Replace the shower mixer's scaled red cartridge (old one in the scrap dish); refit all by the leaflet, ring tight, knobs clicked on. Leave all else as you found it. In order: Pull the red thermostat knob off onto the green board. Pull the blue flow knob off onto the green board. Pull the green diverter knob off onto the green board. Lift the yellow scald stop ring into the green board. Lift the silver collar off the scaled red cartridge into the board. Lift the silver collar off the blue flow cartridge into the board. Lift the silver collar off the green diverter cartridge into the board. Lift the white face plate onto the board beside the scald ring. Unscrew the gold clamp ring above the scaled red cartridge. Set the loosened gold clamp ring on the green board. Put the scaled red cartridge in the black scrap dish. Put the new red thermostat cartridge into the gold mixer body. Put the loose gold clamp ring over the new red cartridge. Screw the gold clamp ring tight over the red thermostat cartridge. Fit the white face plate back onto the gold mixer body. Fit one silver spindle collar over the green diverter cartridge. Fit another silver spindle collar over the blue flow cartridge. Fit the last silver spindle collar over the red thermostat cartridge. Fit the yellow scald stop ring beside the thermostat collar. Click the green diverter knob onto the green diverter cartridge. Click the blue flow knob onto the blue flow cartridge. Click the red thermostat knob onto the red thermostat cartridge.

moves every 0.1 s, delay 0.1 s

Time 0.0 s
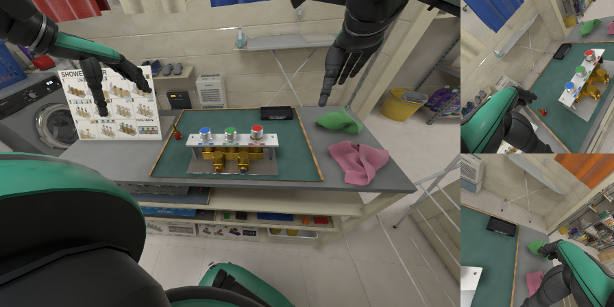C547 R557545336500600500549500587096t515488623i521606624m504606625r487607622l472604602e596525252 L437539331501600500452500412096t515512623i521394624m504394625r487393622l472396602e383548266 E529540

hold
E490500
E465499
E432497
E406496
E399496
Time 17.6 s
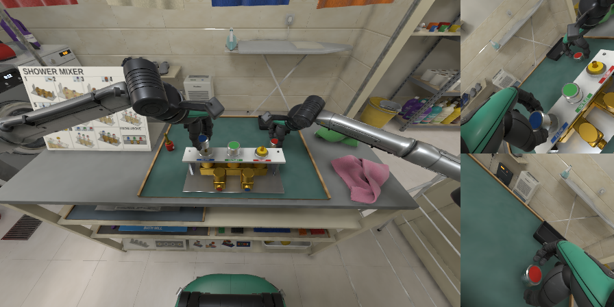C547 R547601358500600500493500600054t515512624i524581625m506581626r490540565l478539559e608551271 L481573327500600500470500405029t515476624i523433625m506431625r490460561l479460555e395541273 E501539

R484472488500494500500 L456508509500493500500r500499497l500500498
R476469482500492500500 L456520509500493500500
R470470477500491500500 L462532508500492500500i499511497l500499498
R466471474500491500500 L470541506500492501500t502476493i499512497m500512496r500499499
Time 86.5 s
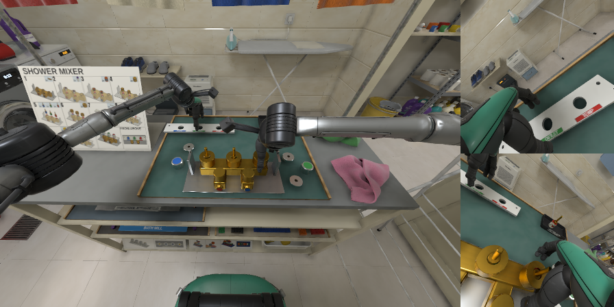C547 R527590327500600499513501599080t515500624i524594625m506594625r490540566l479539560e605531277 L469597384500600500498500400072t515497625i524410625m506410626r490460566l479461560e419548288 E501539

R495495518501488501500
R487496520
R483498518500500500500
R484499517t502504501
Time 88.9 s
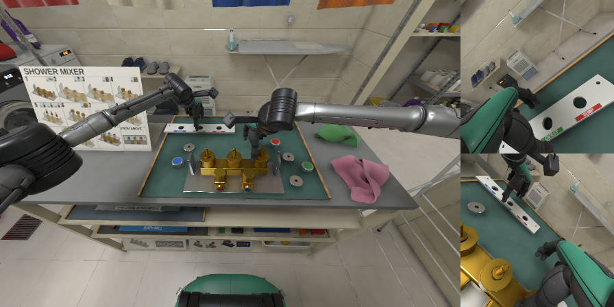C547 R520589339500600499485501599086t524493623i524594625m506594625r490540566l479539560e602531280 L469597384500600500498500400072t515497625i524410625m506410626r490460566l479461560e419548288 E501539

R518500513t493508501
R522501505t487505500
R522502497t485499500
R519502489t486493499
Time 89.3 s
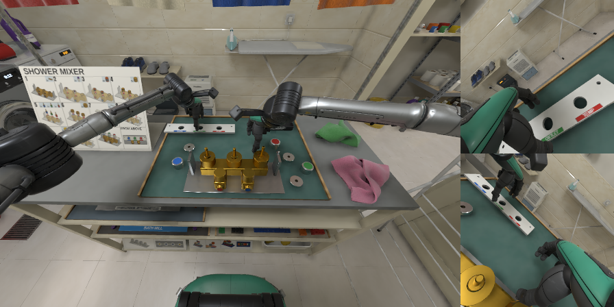C547 R525588344500600500486500599069t526510625i524594625m506594625r490540566l479539560e604531278 L469597384500600500498500400072t515497625i524410625m506410626r490460566l479461560e420548288 E501539

R513503483t488488499
R505502479t493485499
R499501480t498485499 L500499499
R497500488t503487499
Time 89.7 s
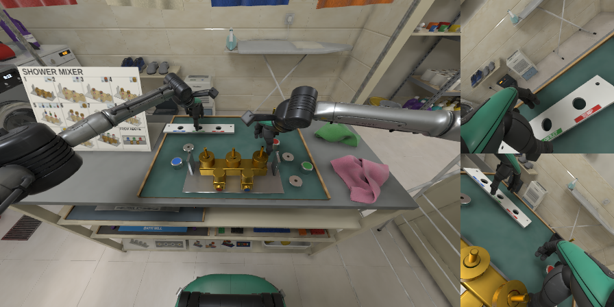C547 R530589339500600500485500599073t507506624i524594625m506594625r490540566l479539560e609531274 L469597384500600500498500400072t515497625i524410625m506410626r490460566l479461560e419548288 E501539

Rt506491499
Rt507495500
Rt507499500
Rt507502501
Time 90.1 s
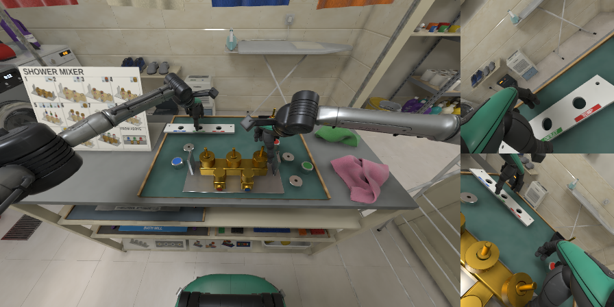C547 R530589336500600500485500599086t509493623i524594625m506594625r490540566l479539560e610532273 L469597384500600500498500400072t515497625i524410625m506410626r490460566l479461560e419548288 E501539

R495499496t507504501
R488500492t507505501
R482500493t508505501
R479500499t509506501
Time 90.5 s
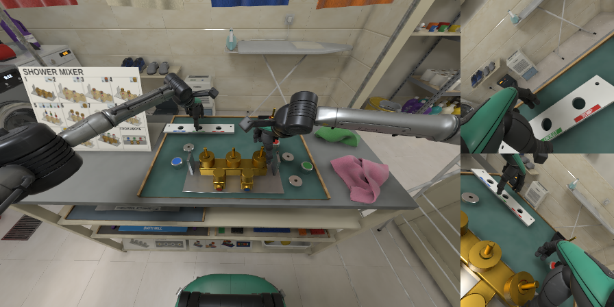C547 R528589334500600500485500599086t511493623i524594625m506594625r490540566l479539560e609532274 L469597384500600500498500400072t515497625i524410625m506410626r490460566l479461560e419548288 E501539

R481499508t509508502e484496514
R485500515t505510502
R492500519t500511501
R499500521t497511501
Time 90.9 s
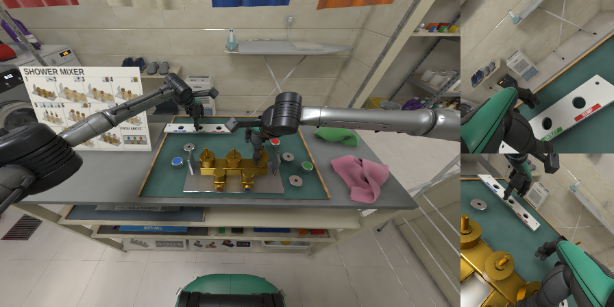C547 R521589336500600499485501599086t522493624i524594625m506594625r490540566l479539560e604531279 L469597384500600500498500400072t515497625i524410625m506410626r490460566l479461560e419548289 E501539

R507499520t494510501
R513500517t492507501
R518500510t490503501
R521501504t488499500
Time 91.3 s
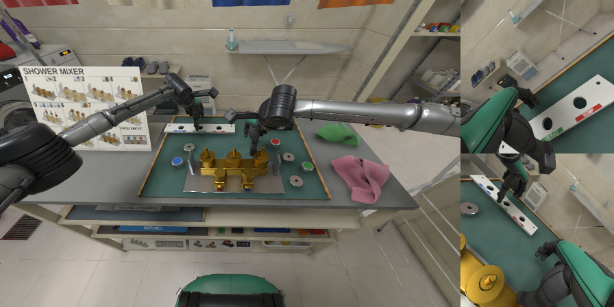C547 R522589343500600499486501599073t525506625i524594625m506594625r490540566l479539560e602531280 L469597384500600500498500400072t515497625i524410625m506410626r490460566l479461560e419548288 E501539

R521501496t488495499
R518501489t489490498
R511500483t493487498
R505500480t498486498
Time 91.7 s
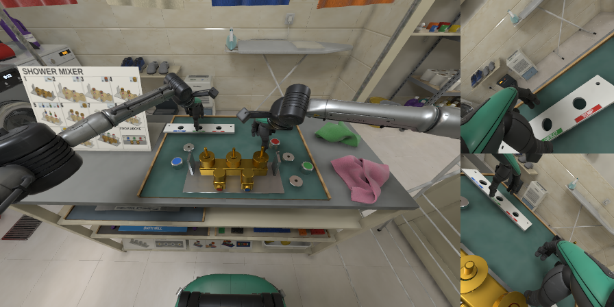C547 R529589342500600500486500599069t511510625i524594625m506594625r490540566l479539560e607531276 L469597384500600500498500400072t515497625i524410625m506410626r490460566l479461560e419548288 E501539

R497500480t502487499
R490500482t505489499
R484500488t508493500
R481500494t510497501
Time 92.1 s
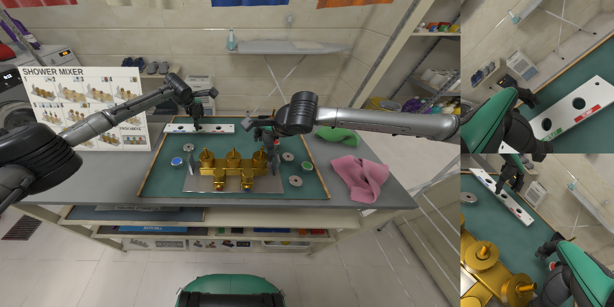C547 R529590335500600500485500599083t506496623i524594625m506594625r490540566l479539560e609531273 L469597384500600500498500400072t515497625i524410625m506410626r490460566l479461560e419548288 E501539

R481499502t511501501
R482499509t510505502
R487500516t507509502
R494500520t503511502
